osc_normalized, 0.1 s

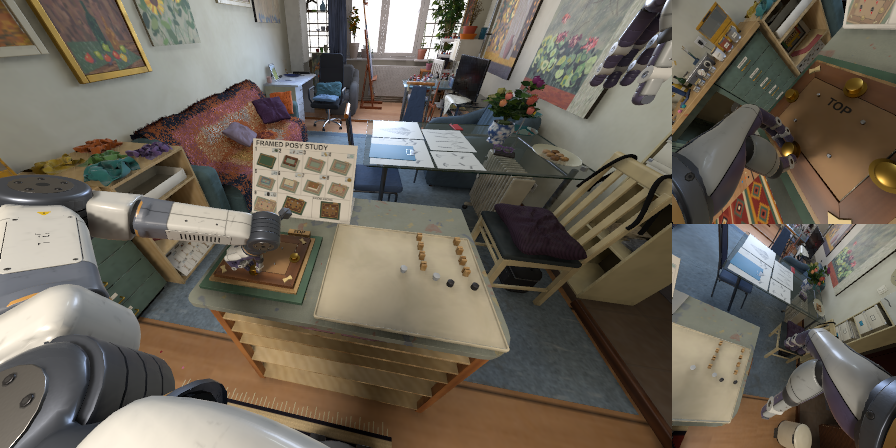R 591 -161 543, 0 0 -100, 100 0 0, 96, tips 15 -12 123, 21 106 124, 4 106 125, -13 107 122, -28 104 102. L 400 434 67, -1 0 -100, 0 -100 0, 17, tips 15 -26 124, 24 -58 126, 6 -58 125, -10 -42 56, -22 -41 51. Base. Head 25 41. Camera 126 35 599, 68 32 -66, 42 -91 0

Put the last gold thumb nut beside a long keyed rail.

[0.000, 0.000, 0.000, 0.000, 0.000, 0.000, -1.00, 0.000, 0.000, 0.000, 0.000, 0.000, 0.000, 0.000, 0.000, 0.000, 0.000, 0.000, 0.000, 0.000, 0.000, 0.000, -0.005, -0.002, -0.015, 0.000, 0.000, 0.000, 0.97, 0.000, 0.000, 0.000, 0.000, 0.000, 0.000, 0.000, 0.000, 0.000, 0.000, 0.000, 0.000, 0.000, 0.000, 0.000, 0.000, 0.000, 0.000, 0.000, 0.000]
